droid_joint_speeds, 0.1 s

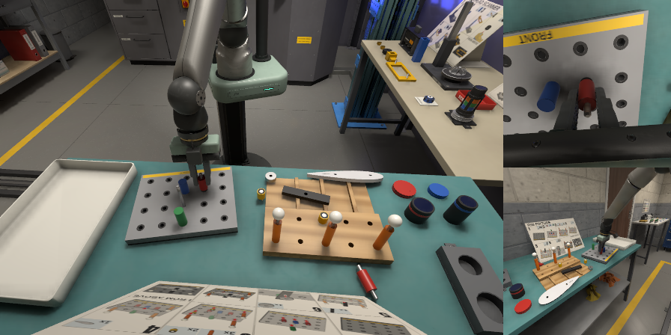R joints 9 42 -18 96 24 36 -28, 585 -219 62, 16 -3 -99, 22 98 0, 20. Torso joints 505. Base. Camera 1044 -209 538, -69 19 -70, 27 96 -1

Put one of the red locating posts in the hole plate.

[0.01, 0.05, 0.03, 0.01, 0.02, -0.06, -0.02, 1.00, 0.000, 0.000, 0.000, 0.00]
